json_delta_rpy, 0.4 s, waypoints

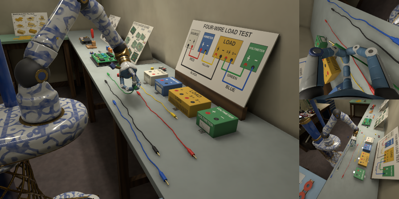R 450 41 78, -1 -80 -60, 1 60 -80, 6, tips 0 -16 128, 7 -5 135, -8 -5 135. Base. Camera 137 -855 474, 36 83 -43, 92 -40 0

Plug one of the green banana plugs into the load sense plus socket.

{"arm": {"position": {"x": 28.5, "y": -17.9, "z": 22.3}, "rotation": {"roll": 2.2, "pitch": -20.8, "yaw": -10.0}, "grip": 0.13, "thumb": {"thumb_x": 0.0, "thumb_y": 6.1, "thumb_z": -3.4}, "index": {"index_x": -26.0, "index_y": -6.1, "index_z": -23.1}, "middle": {"middle_x": 25.5, "middle_y": -5.8, "middle_z": -21.9}}, "base": {"forward": -0.2, "left": 0.0, "turn_left": 0.0}}
